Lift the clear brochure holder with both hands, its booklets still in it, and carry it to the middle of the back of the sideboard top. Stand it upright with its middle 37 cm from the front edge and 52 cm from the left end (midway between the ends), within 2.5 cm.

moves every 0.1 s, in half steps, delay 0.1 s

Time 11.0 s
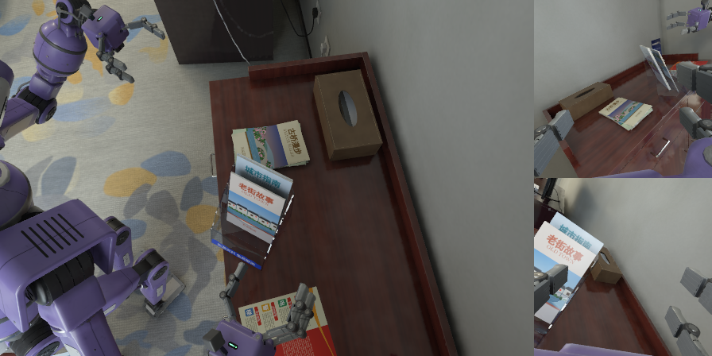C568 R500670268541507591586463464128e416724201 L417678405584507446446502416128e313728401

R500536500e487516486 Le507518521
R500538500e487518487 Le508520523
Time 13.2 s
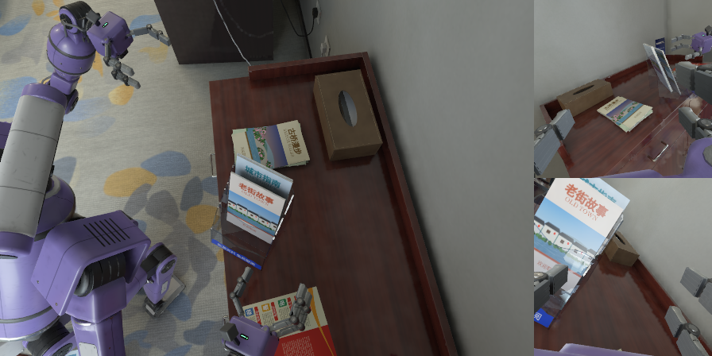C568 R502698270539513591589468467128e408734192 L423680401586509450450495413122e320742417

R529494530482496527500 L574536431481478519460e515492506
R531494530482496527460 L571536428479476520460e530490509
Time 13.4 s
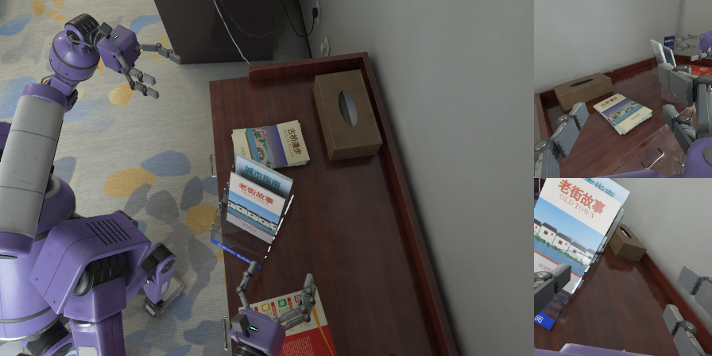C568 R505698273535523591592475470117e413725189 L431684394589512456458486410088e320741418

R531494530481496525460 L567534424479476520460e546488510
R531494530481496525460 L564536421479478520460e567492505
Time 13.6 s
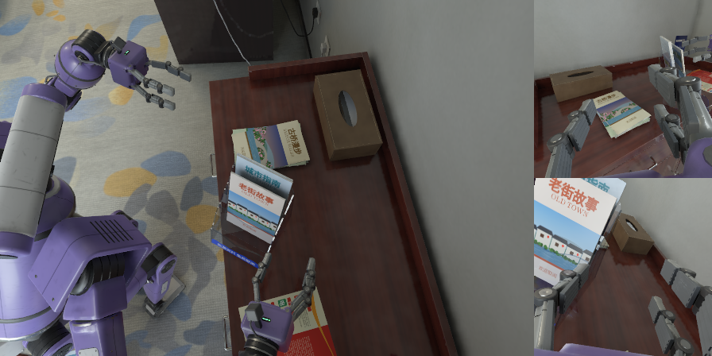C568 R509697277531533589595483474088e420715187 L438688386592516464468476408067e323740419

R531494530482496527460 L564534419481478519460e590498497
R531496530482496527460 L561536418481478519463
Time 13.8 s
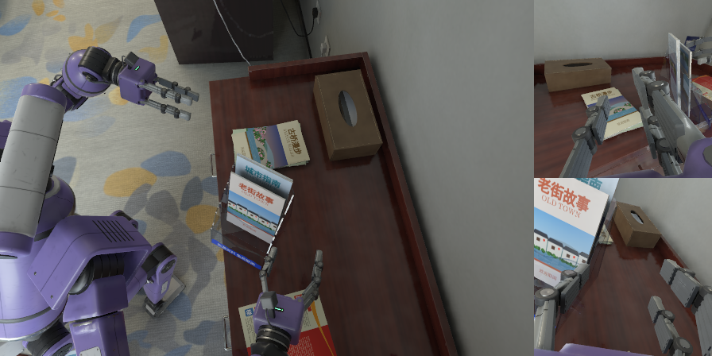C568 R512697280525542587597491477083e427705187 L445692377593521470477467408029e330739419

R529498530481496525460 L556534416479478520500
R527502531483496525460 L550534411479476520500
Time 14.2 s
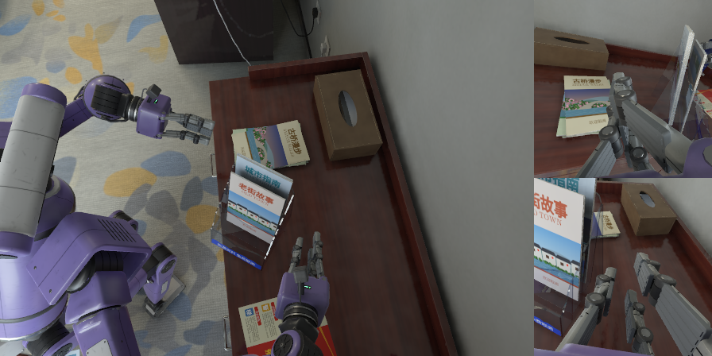C568 R519697286512557582598508480011e442689193 L456700358593531482499452412000e354740414

R513522533481496525500 L529532404480478522500
R506528532481496525500 L517532401481478519500
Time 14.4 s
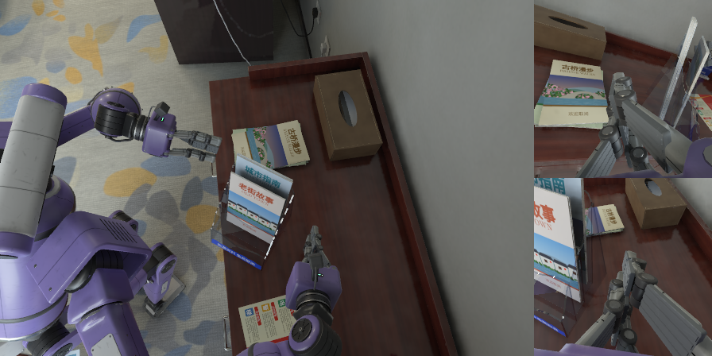C568 R521698290504563577597517481000e449683197 L460703348592537487510446417000e368740408

R500530525483496525500 L501528403481480519500e595474438
R494530521485496524500 L489524411483480518500e579446465
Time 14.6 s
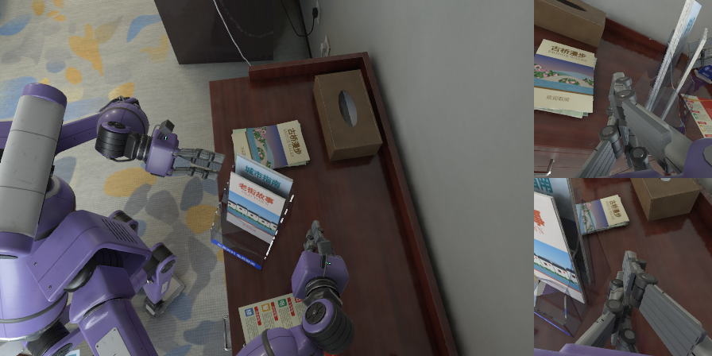C568 R521702293496568573595526481000e455679202 L461707337590543492521441422000e380740399

R492524515489496518500 L484516434488484515500e559438482
R495516510491498511500 L486510458491490510500e535452492
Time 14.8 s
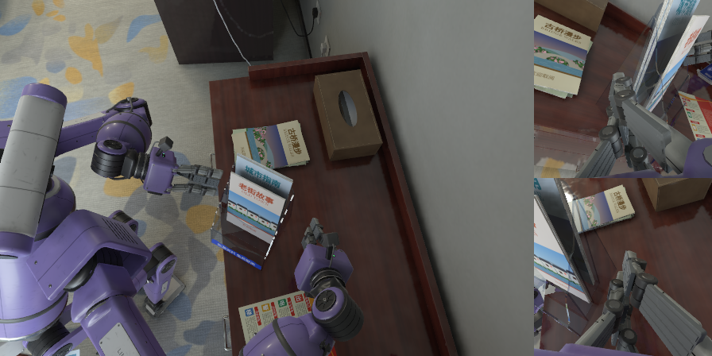C568 R521705296489571569593533481000e459677205 L460709328588548496530438427000e389734395

R497508505 L491506480e516476499
hold
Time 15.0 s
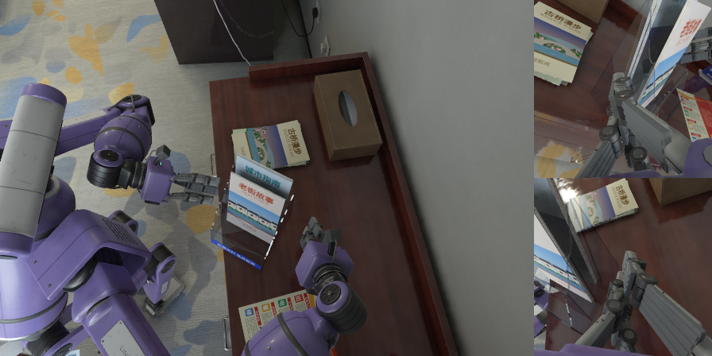C568 R520706296486572567591536481000e461676207 L458710324586550497534437430000e393729393

R499500498500500500500
hold
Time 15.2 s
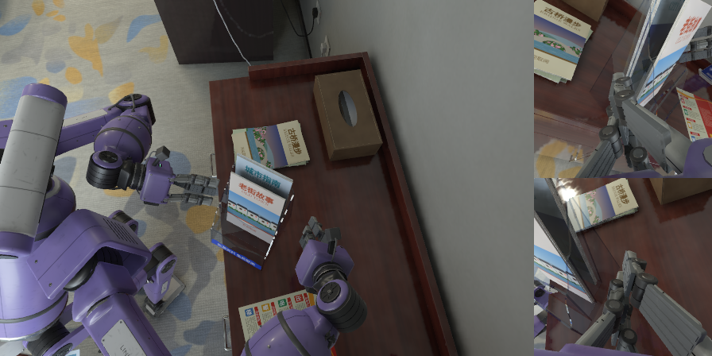C568 R520706297486573567591536481000e461676208 L458710324586550497534437430000e394728394

hold
hold
hold
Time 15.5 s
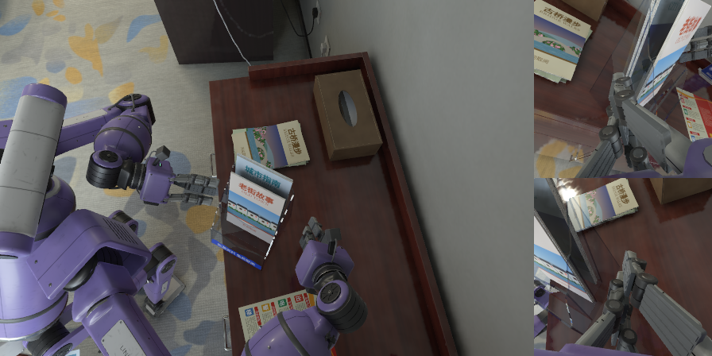C568 R520706296486573567591536481000e461676208 L458710324586551497534437430000e394728394

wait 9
R489512506 L505510496e497496503
R477524512 L513520494e496492508
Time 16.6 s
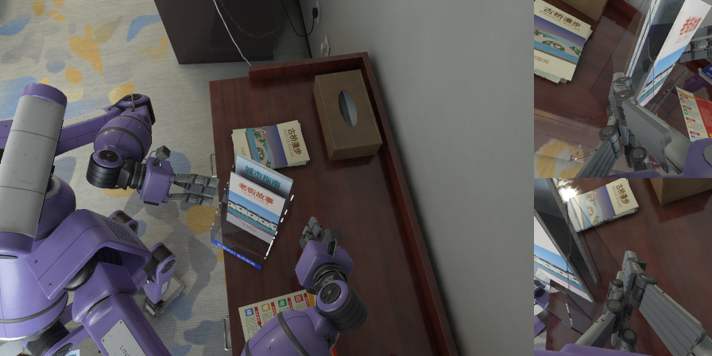C568 R520706296486573567591536481000e461676208 L458710324586551497534437430000e394728394

R464526518 L520526491499500503500e498484513
R455524524 L527526487e502474512
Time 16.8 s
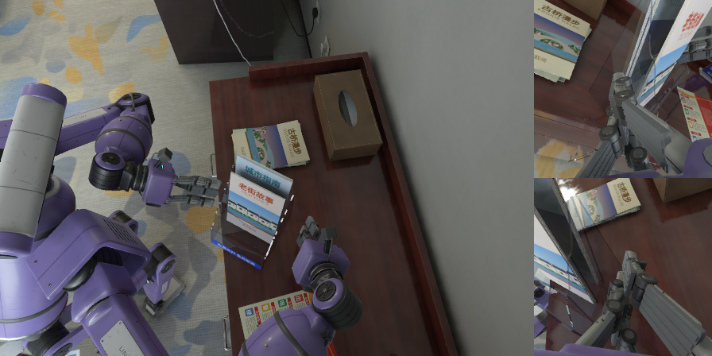C568 R518709298486573567591536481000e460676207 L459712323586551497534437430000e393727395

R455516522 L529518486e506466511
R461508517 L525510487e508478504
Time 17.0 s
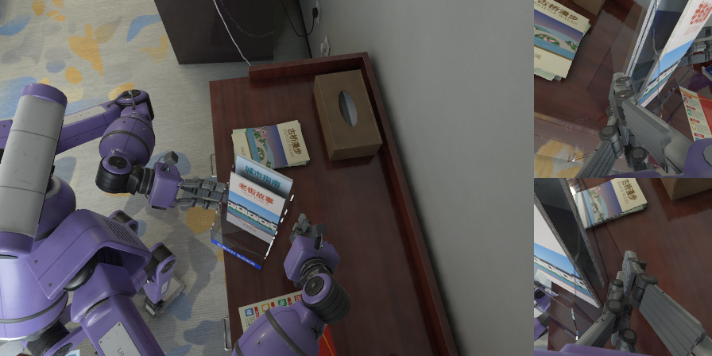C568 R513711300486573567591536481000e458676205 L462715322586551497535437430000e394724396

R473504513 L518504490
R480502511 L514502491
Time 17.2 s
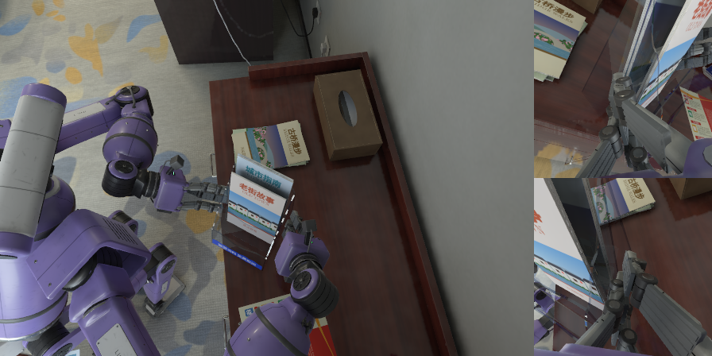C568 R509712302486573567592535481000e457676204 L465716321586551497535437430000e395721396

hold
R480502511
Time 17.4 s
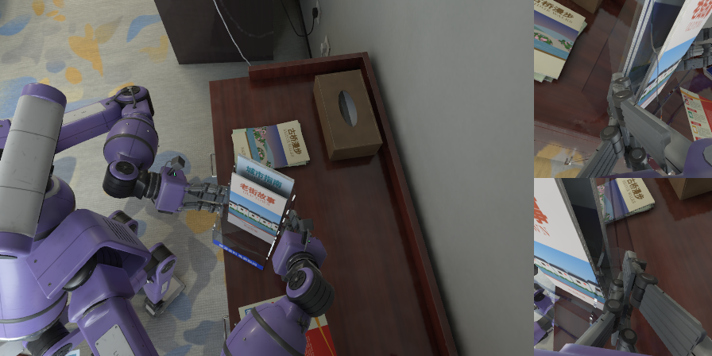C568 R509712302488573567592534479000e456676203 L465716320586552497536438430000e395721396

R480496511 L515496493
R480488511 L515488493
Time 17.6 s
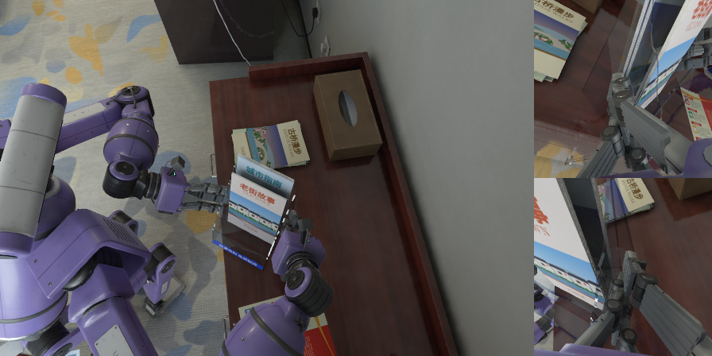C568 R509712302489573567592534479000e456676203 L465716320585552498536438430000e395721396

R482476510 L515474493
R480468511 L513464494
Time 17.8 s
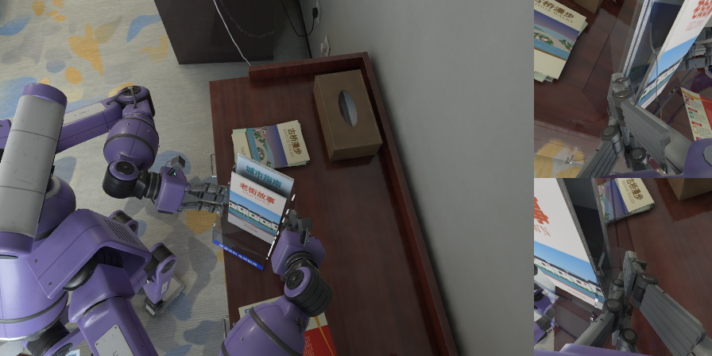C568 R509711302489574567592533479000e456676203 L465715320585553498537438430000e396720395

R481466513 L513462494e511470501
R481472513 L512468492e508464506
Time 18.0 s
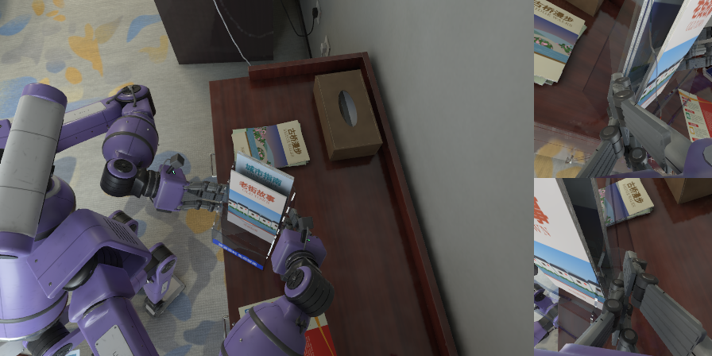C568 R509708302489574567592533479000e456676203 L465712320585553498537438430000e397718395

R482482510 L515480493e504478505
R482492510 L515490493
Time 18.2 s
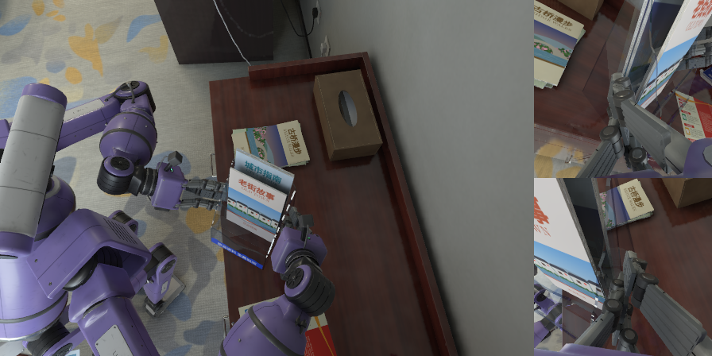C568 R508705302489574567592533479000e456675204 L465709320585553498537438431000e398714396

hold
hold
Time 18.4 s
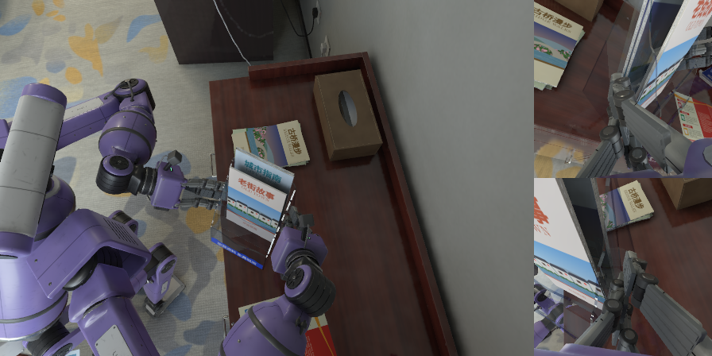C568 R509704302489574567592533479000e456675204 L465708320585553498537438430000e398713396

hold
hold
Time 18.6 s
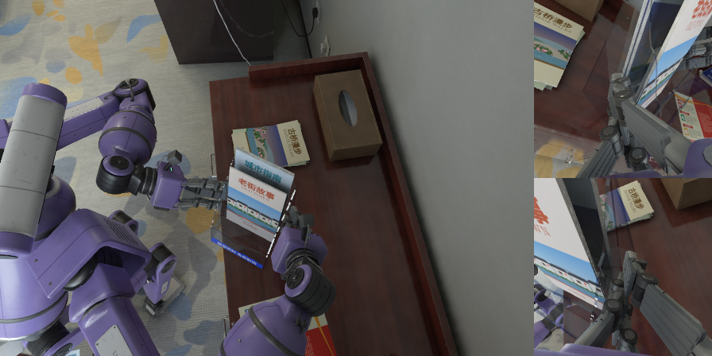C568 R509704302489574567592533479000e456675204 L465708320585553498537438430000e398713396

R497496510502498506500 L527492497499506496500
R514492510502500506500 L543490502499508496500
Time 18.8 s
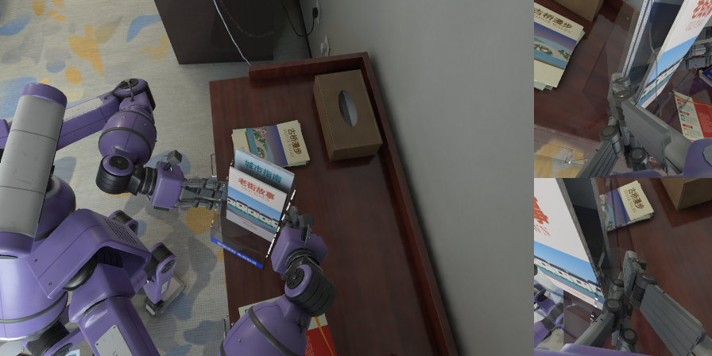C568 R509704302489574567592533479000e456675204 L465708320585553498537438430000e398713396

R535490511502504506500 L566488509499512496500
R553490514501508504500e526488527 L585488514499516496500
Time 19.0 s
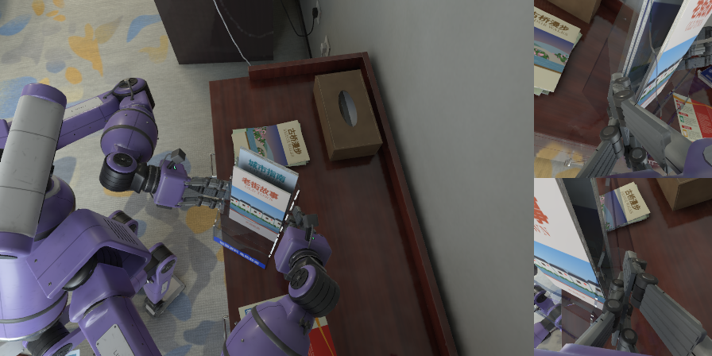C568 R511703302489574567591534478000e458675205 L468707321585553496535438430000e397712397

R564490514503512503500e530486532 L598488515499518496500
R568492515503512503500 L604488515499518496500
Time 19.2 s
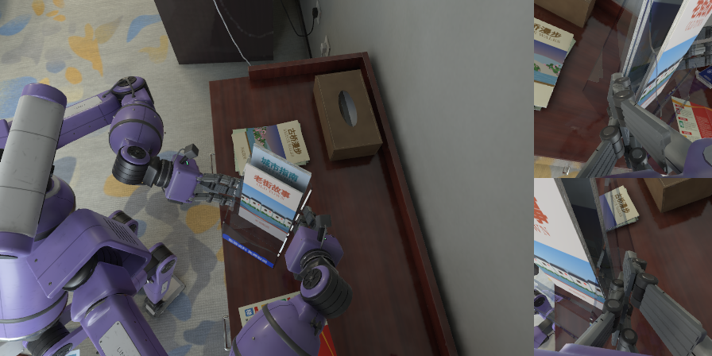C568 R519702302492574567590534474000e460674208 L476706323585553492532438428000e397712398

R570494514503512503500 L606490513499518496500
R569494517501512502500 L605492511499518496500
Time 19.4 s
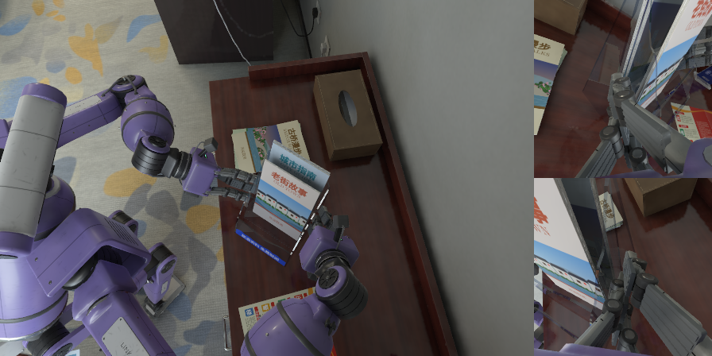C568 R528702302495573568589534469000e464673211 L487706325584553487528438426000e397711398

R570494519501514502500 L605492511499518496500
R570496521503514501500 L604492509498518494500
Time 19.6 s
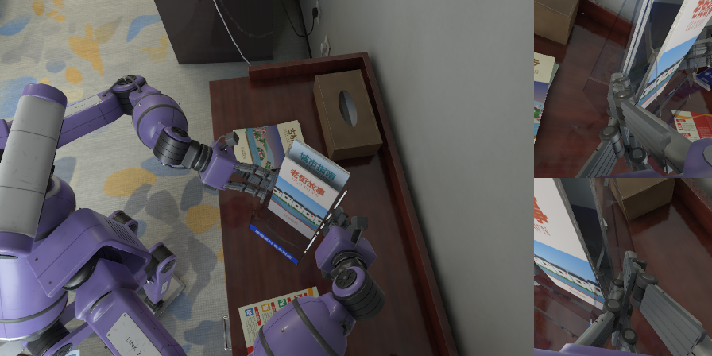C568 R537701302499573568587534464000e467672215 L497706328583553482524438425000e398710397

R570498521503512503500 L606494507498518494500
R570502521503512503500 L605496505498518494500
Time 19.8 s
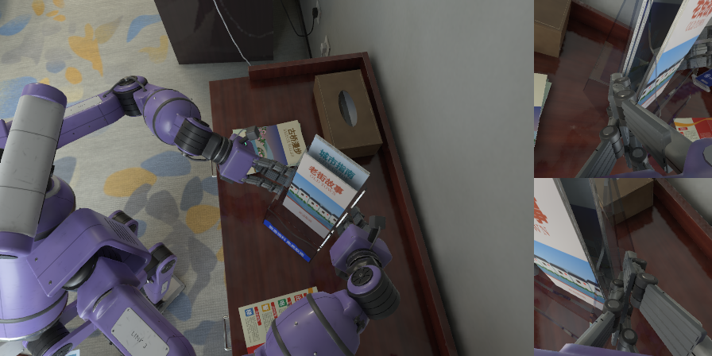C568 R546701302504574568584534458000e471672220 L508705330581553477519438424000e400708394

R568504521503512501500 L605500505498518494500
R567508522503512501500 L602506503498518494500
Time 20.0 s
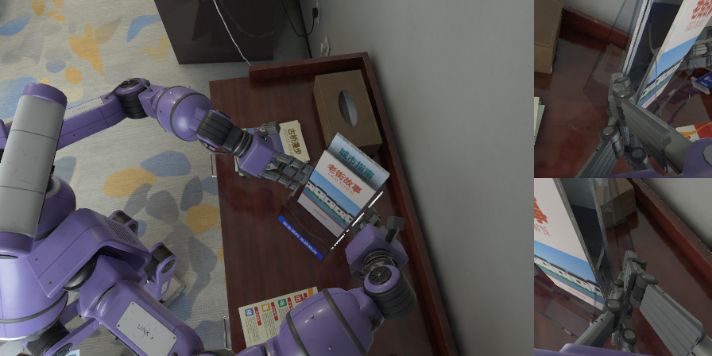C568 R555702302507573567582534453000e475671226 L519706333580553472515438423000e403706391

R558516523503510501500 L590512499499516496500
R548524522503508501500 L577520495499514496500
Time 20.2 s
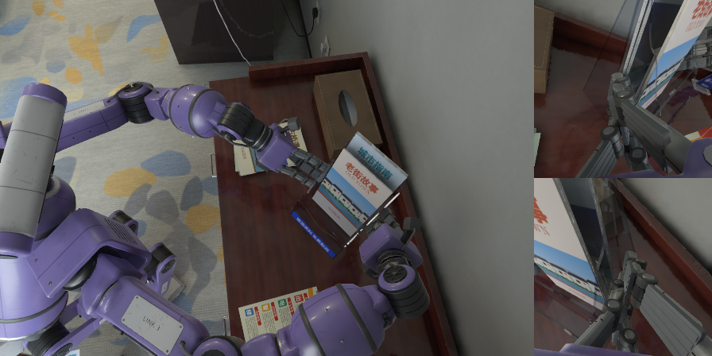C568 R563703302512573567579534449000e478671232 L529707335578553468510438422000e408703385

R526530521503504501500 L551528489498510494500
R509534520503500501500 L528532482e514504472
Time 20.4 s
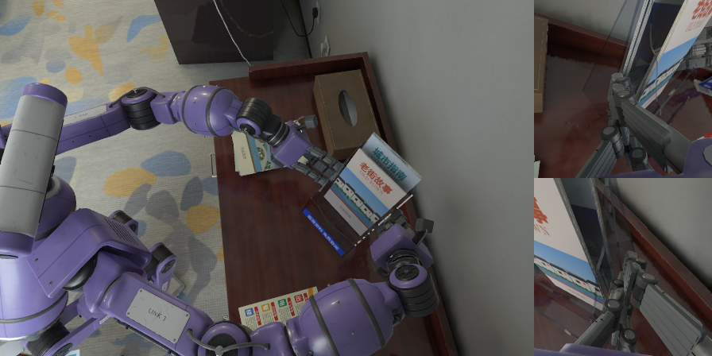C568 R570706302515573566576534445000e481671237 L537710337576553464507438422000e411701378

R496528520 L514524480
R490518520 L507514478
